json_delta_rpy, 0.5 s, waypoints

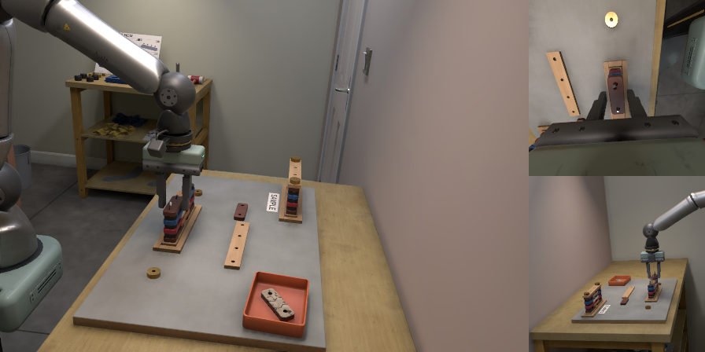R 33 -386 104, 0 0 -100, 2 100 0, 37. Base. Camera -752 -579 501, 93 2 -38, 5 -99 8

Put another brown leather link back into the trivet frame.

{"arm": {"position": {"x": 21.6, "y": -19.2, "z": 31.4}, "rotation": {"roll": 0.1, "pitch": 0.1, "yaw": 0.1}}, "base": {"forward": 0.1, "left": 0.0, "turn_left": 0.0}}
